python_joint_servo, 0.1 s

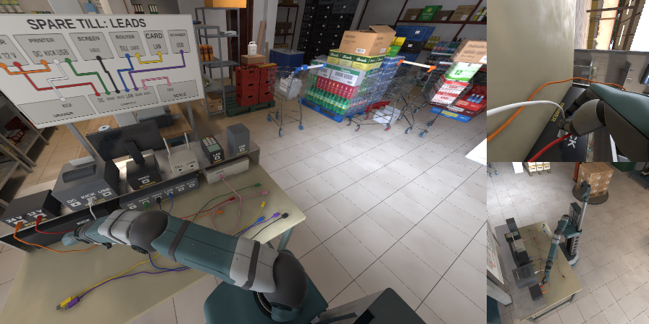R joints -48 70 54 -4 -62, 637 598 51, 76 4 -65, -5 100 1, 0, tips 16 40 124, 17 57 126, 6 35 75. Torso joints 657. Base. Head -28 42. Camera 15 134 766, 65 -35 -67, -47 -88 0
arm.servo_j([-0.831, 1.230, 0.945, -0.063, -1.088])
arm.gripper.move(0.000)
arm.move_thumb(0.016, 0.040, 0.124)
arm.move_index(0.017, 0.057, 0.126)
arm.move_middle(0.006, 0.035, 0.075)
torso.move(0.657)
base.move(0.000, 0.000, 0.000)
head.move(-0.490, 0.734)

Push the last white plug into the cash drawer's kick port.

arm.servo_j([-0.834, 1.227, 0.951, -0.064, -1.088])
arm.move_thumb(0.016, 0.042, 0.122)
arm.move_index(0.017, 0.054, 0.124)
arm.move_middle(0.006, 0.037, 0.076)
base.move(0.000, 0.000, 0.001)
